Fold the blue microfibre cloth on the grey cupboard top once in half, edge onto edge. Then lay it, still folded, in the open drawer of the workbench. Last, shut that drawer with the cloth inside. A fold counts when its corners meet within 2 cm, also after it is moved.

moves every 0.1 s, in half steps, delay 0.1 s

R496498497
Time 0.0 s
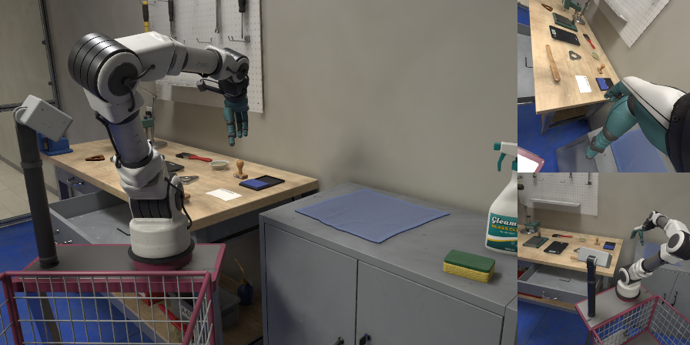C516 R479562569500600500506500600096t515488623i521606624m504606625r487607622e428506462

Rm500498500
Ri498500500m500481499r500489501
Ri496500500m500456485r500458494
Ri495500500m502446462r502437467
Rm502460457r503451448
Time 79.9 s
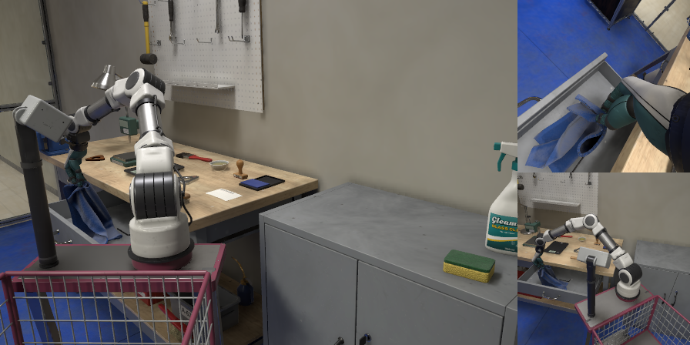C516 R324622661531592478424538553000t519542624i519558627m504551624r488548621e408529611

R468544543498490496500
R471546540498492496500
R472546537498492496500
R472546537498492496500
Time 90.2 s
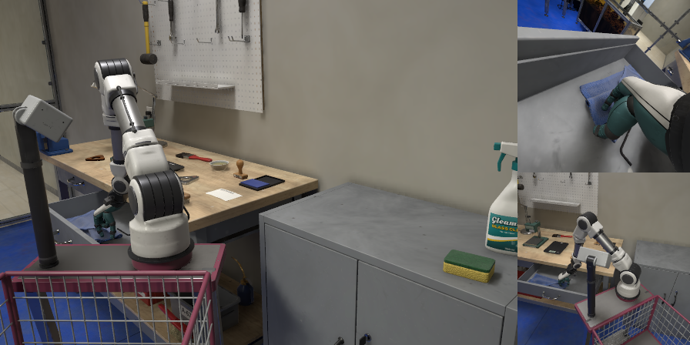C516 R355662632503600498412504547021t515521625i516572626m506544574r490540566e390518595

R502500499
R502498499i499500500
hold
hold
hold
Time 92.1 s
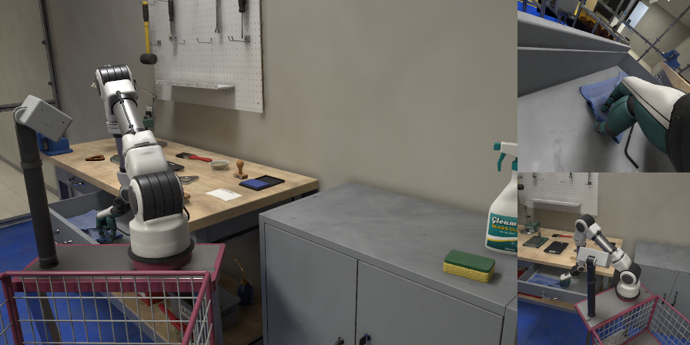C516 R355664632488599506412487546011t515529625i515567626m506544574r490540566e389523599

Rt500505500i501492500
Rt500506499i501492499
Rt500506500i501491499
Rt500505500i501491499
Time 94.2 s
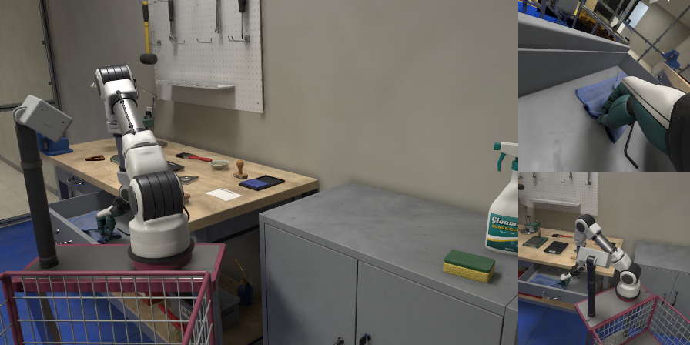C516 R355663632488599506412487546000t515542624i517558626m506544565r490541558e389523599

R499498498
Rm500501499r500501499
Rr500501500
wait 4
R500490500499498498500
R498478501500494496500
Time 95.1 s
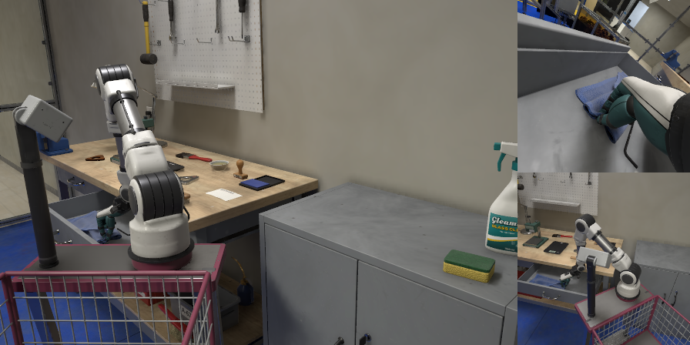C516 R355663632488599506412487546000t515542624i517558626m506545563r490543556e389523599

R496466500499486494500
R494462501496478493500
R496460505495468491500e536474491
R496460505497460490500
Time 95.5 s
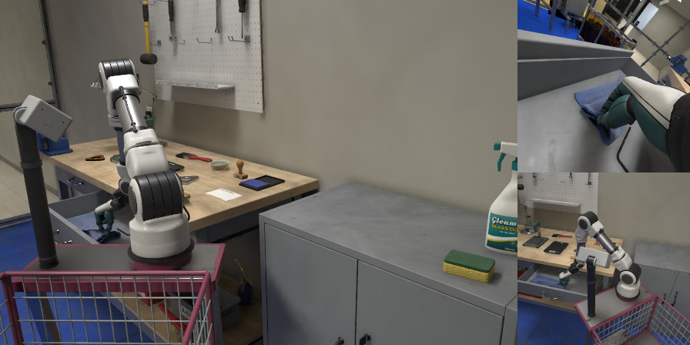C516 R354658632492600503408491538000t515542625i517558626m506545563r490543556e393518596

R497468504498466492500
R500482500498482496500
hold
R499498498
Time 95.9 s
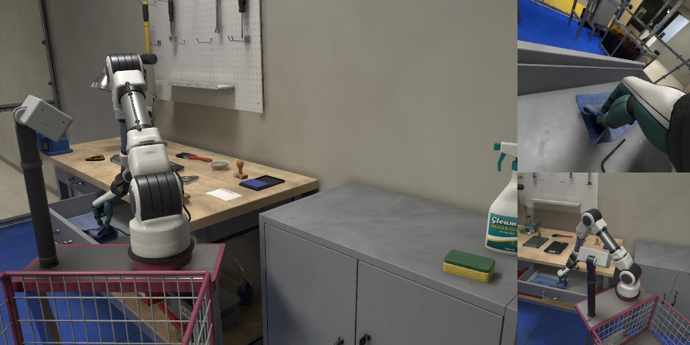C516 R354652633497600501402497517000t516542625i517558626m506545562r490543556e398514595

hold
R502506495500506500500
R503520487500520500500
R505528484500528500500
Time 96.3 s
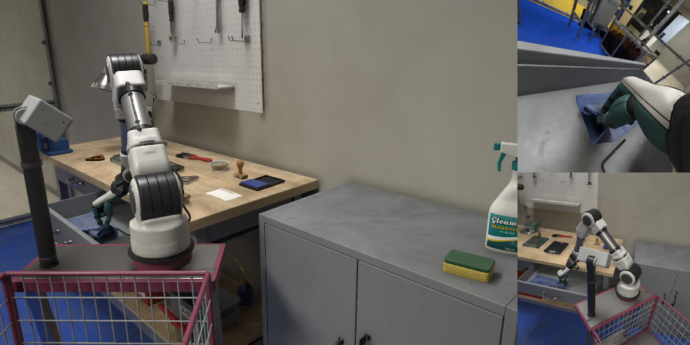C516 R354652633496600500402496518000t516542625i517558626m506545562r490543556e398515595

R506530486500526500500
R505528488503520501500
R504528491503516501500
R504520494501510502500
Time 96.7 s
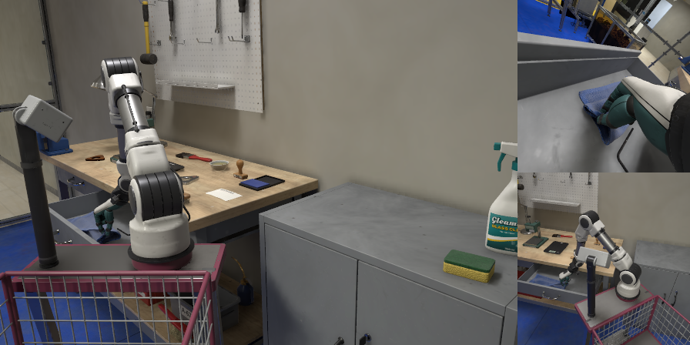C516 R355659630496600501407496536000t515542625i517558626m506545562r490543556e394518596

R503508496501504502500
hold
hold
R499498498
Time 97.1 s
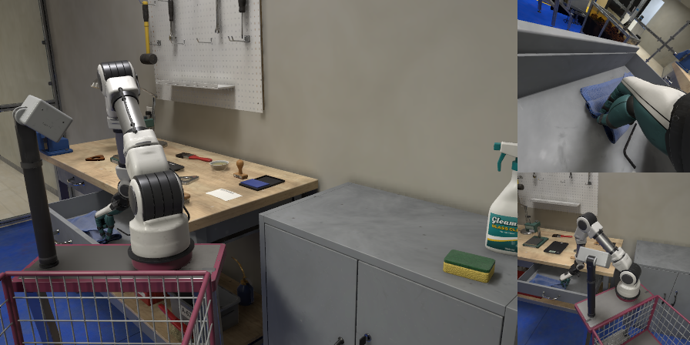C516 R356662629495600502409495540000t515542625i517558626m506545562r490543556e391520597

Rt503524488i504473487m500500501
R499494498t501507496i501489495m500498503r500499504
Rt500487500i499508499m500500506r500499505
Rt500480500i498515499m500499506r500497507
Rt501479500i499517500r500498507
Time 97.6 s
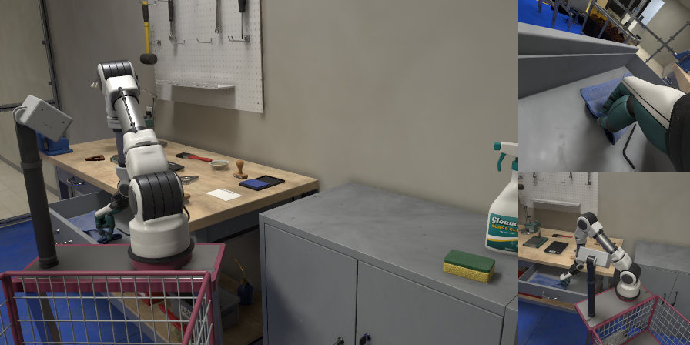C516 R355661629495600502409495540002t515536624i516561625m506544567r490542560e391519597

Rt500488500i499510500m500500502
Rt500497500i500502500m500500502
Rm500500505
R500488500
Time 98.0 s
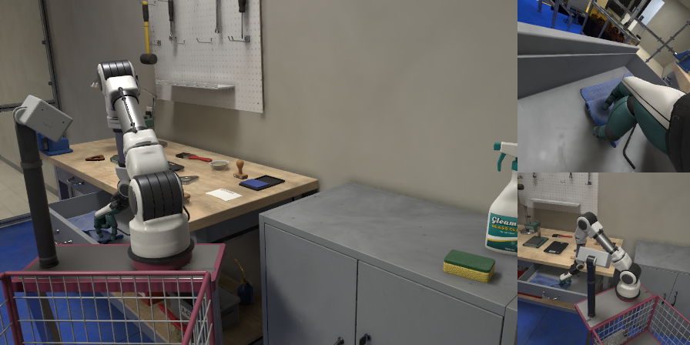C516 R355661629495600502409495540023t515520624i515573625m506544571r490540566e391519597

R500470500
R499458498500496500500
R498456496499488498500
R497464499500476496500
